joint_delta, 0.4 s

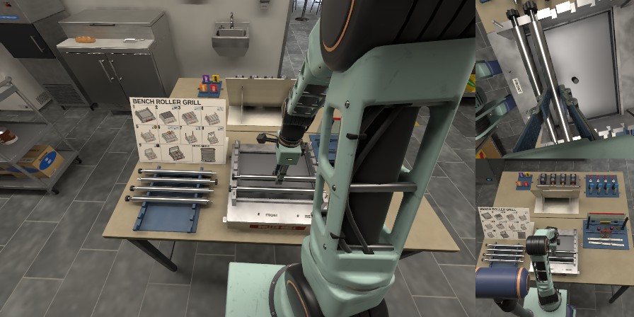R joints -18 19 -18 127 10 36 81, 403 10 144, 0 0 -100, 100 2 0, 24. Torso joints 441. Base. Head 3 50. Camera -3 139 715, 64 3 -76, 5 -100 0

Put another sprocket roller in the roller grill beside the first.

R489500500500500500517490
